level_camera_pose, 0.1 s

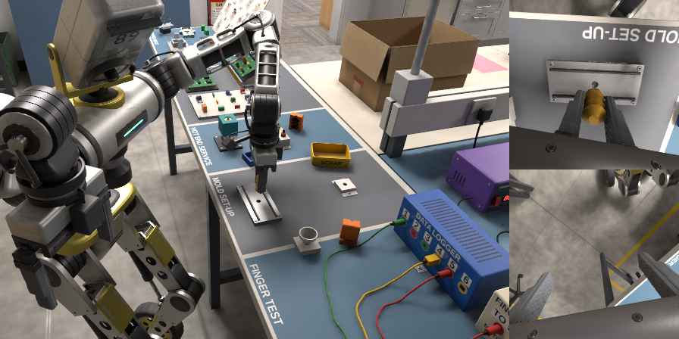R -210 435 380, 0 100 0, 32 0 95, 110. L 42 652 843, 0 100 0, -15 0 99, 25. Base. Camera 723, 2 59 81, 100 -4 0
R447609345500600500532500595110 L511663461500600500485500599025 B500500500

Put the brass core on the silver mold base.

L510665461500600500484500599017
